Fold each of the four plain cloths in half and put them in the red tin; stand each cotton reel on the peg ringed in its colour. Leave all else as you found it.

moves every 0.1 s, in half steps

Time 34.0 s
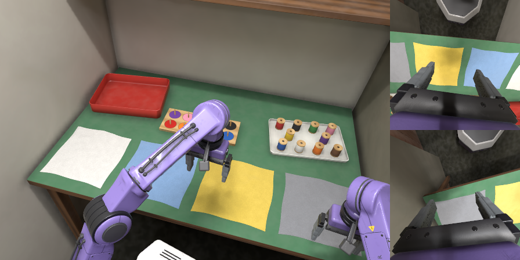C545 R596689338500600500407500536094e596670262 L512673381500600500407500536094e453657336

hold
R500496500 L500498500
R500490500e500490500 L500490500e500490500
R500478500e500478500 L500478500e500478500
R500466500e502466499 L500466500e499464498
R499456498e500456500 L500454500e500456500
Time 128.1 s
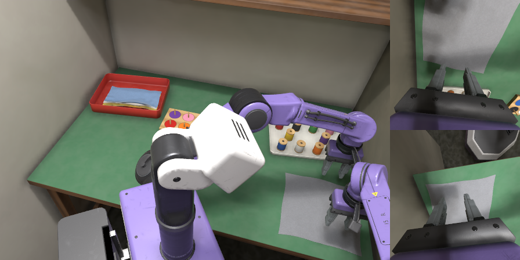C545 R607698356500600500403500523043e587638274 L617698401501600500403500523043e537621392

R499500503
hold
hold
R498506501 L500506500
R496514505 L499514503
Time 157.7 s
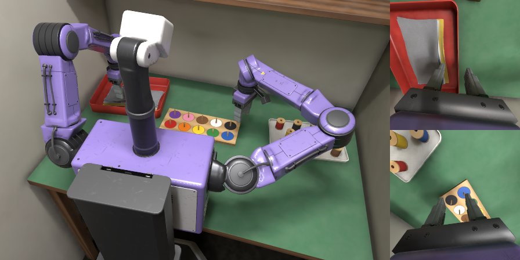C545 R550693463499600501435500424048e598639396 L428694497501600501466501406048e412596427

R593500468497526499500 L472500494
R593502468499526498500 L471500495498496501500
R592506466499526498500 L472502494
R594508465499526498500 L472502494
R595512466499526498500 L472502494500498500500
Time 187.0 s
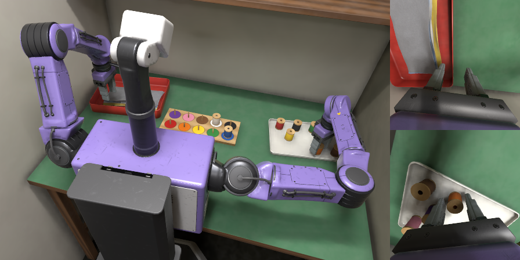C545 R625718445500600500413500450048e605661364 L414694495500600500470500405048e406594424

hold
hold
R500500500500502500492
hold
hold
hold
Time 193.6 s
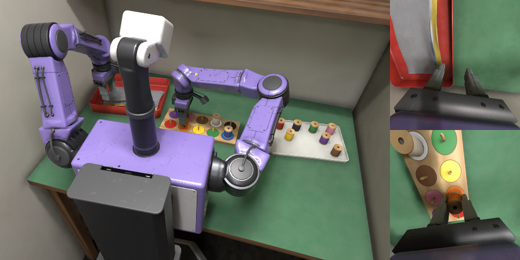C545 R493711476500600500474500403033e563639433 L414694495500600500470500405048e406595424

R500514500
R500514500
R500512500
R500512500
R499512498
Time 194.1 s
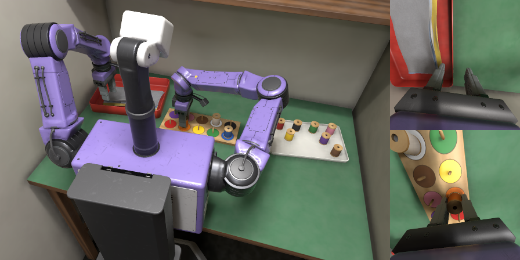C545 R492714476500600500474500403033e563641434 L414694495500600500470500405048e406595424

R499512498
R500508500
R500506500
R500504500
R500504500
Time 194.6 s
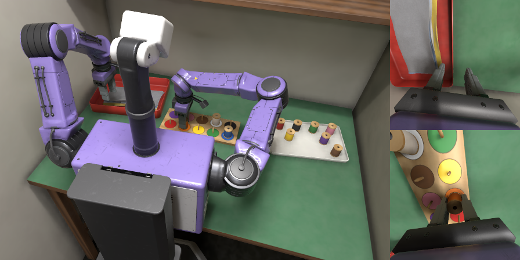C545 R492715476500600500474500403033e563642434 L414694495500600500470500405048e406595424

R500504500
hold
hold
R500504500500500500510
hold
hold
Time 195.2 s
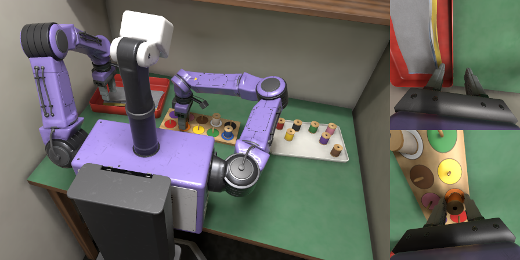C545 R492716476500600500474500403043e563642435 L414694495500600500470500405048e406595424

hold
R502498499
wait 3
R500492500
R500484500
R500468500
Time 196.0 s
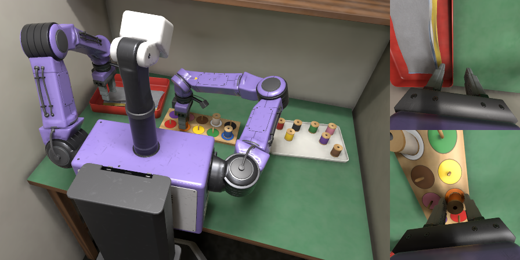C545 R492715476500600500474500403043e563641434 L414694495500600500470500405048e406595424

R504458499
R518448495
R537444490
R564448484
R587456479
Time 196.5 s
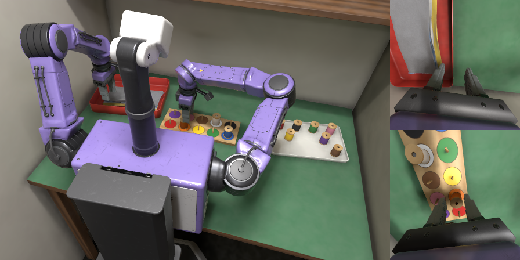C545 R498704475500600500474500403043e568636430 L414694495501600500470500405048e406595424

R602470476
R608478475498504501500
R608484475500510500500
R610488474499520498505
R610492474499524498500
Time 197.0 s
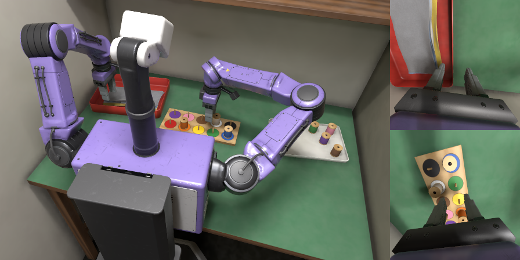C545 R521699469499600501469500405048e585635415 L414694495501600500470500405048e406595424

R611494475499528498500
R611496475497528499500
R610498474499528498500
R610500474499526498500
R610500474499526498500
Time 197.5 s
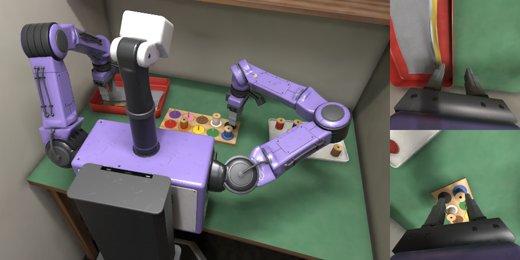C545 R545698464499600501450500413048e597638398 L414694495501600500470500405048e406595424

R612500474497528499500
R612502474499528498500
R612504474499528498500
R610504474499528498500
R611502475499528498500
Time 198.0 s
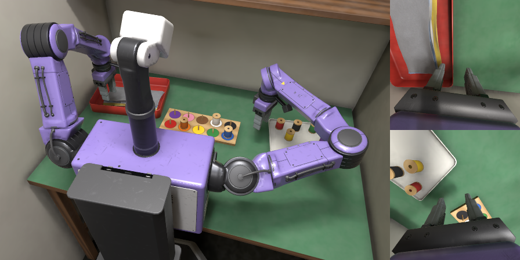C545 R570698459499600500433500425048e603646381 L414694495501600500470500405048e406595424

R611504475499526498500
R612506474499526498500
R612506474499528498500
R611508473499528498500
R612508474499528498500
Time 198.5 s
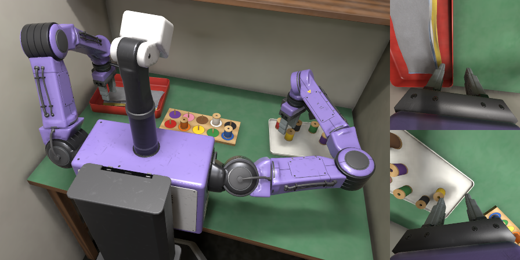C545 R594699453499600501420499441048e605653370 L414694495500600500470500405048e406595424

R611510473499526498500
R612510474499528498500
R611512475499528498500
R611512475499528498500
R610514474499524498500
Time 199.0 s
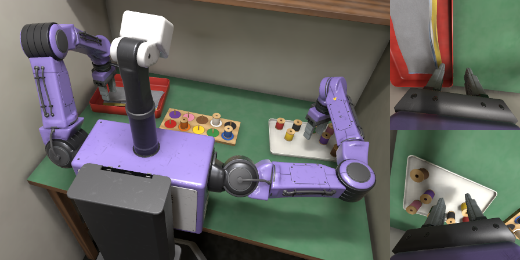C545 R618701448498600501409499458048e606658366 L414694495500600500470500405048e406595424

R610518474498520497500
R599520476
R585524480
R567526485
R548528490
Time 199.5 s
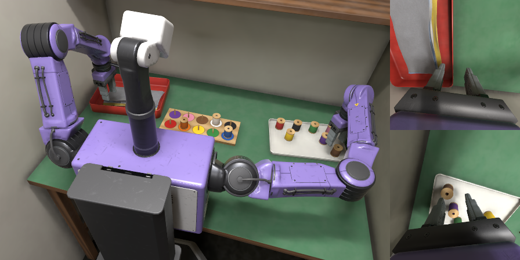C545 R638706443499600500406499466048e606658367 L414694495500600500470500405048e406595424

R527524494
R512520497
hold
hold
R500500500
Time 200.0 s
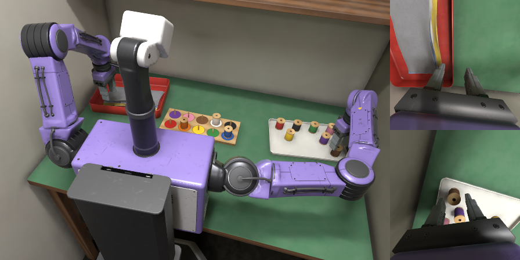C545 R642710443500600500406500466048e606658367 L414694495500600500470500405048e406595424

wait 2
R502504499
R503508501
R503516501
R503522501
R502528499
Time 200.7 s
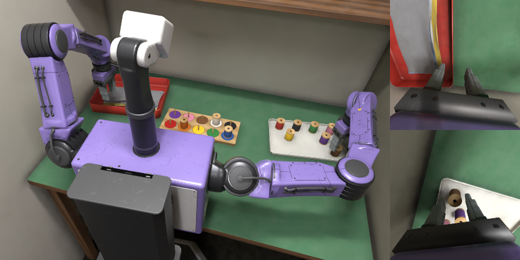C545 R642712443500600500406500466048e606658367 L414694495500600500470500405048e406595424

R502528499
R500524500
R500520500503500501500
R500514500
R500508500
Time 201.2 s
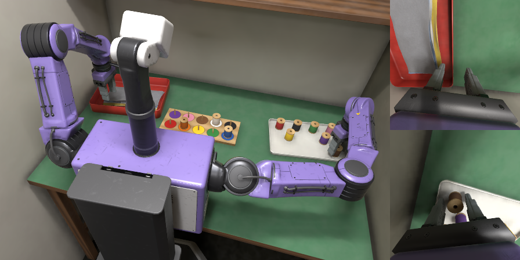C545 R643717443500600500406500466048e606659367 L414694495500600500470500405048e406595424

R500504500500500500500
hold
R500500500
R498498501500500500492
hold
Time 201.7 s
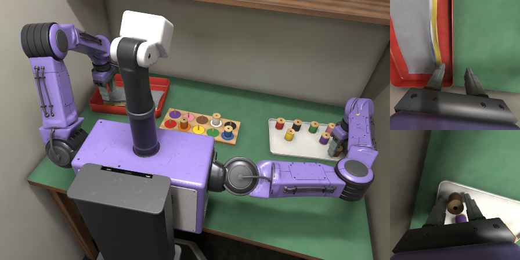C545 R643718443500600500406500466040e606659367 L414694495500600500470500405048e406595424

R500498500500500500482
R500500500
hold
hold
hold
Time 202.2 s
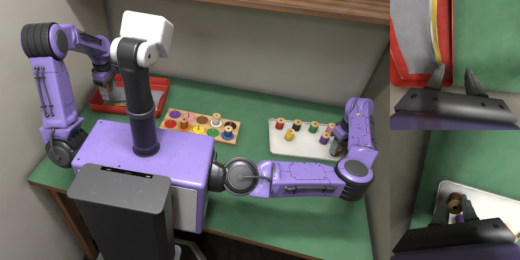C545 R642718443500600500406500466031e606659367 L414694495500600500470500405048e406595424

hold
R500492500
R500484500
R500470500
R497458499
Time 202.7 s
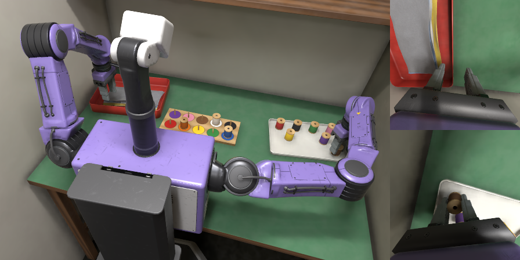C545 R642716443500600500406500466031e606658367 L414694495500600500470500405048e406595424

R492442503
R483432507
R459432515
R436438523
R414452530500490500500
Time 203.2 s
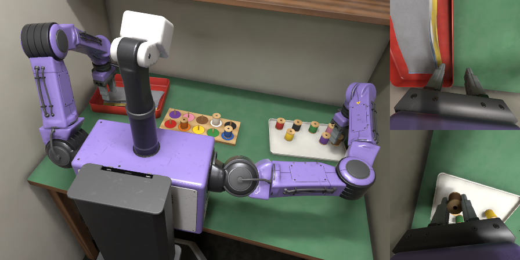C545 R637702445500600501406500466031e606657367 L414694495500600500470500405048e406595424

R404464532500482500500
R400476534498474501500
R399482535498474501500
R399488535498472501500
R396490535501472502500
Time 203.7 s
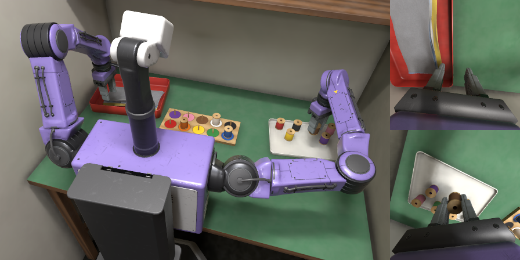C545 R615696452501600500413500451031e605653370 L414694495500600500470500405048e406595424

R396494535501472502500
R396494535501472502500
R397496536501472502500
R397496536501472502500
R397498536501472502500e491476549
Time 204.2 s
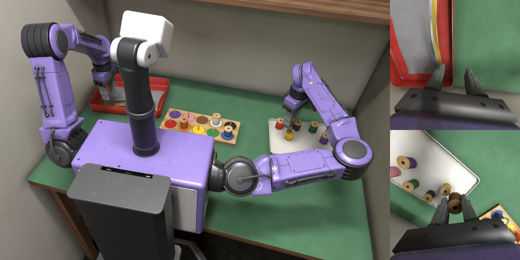C545 R592695460500600500425500434031e604647377 L414694495500600500470500405048e406595424

R397500536500472500500
R397502536500472500500
R395502537501472502500
R394502536501472502500
R394502536501472502500
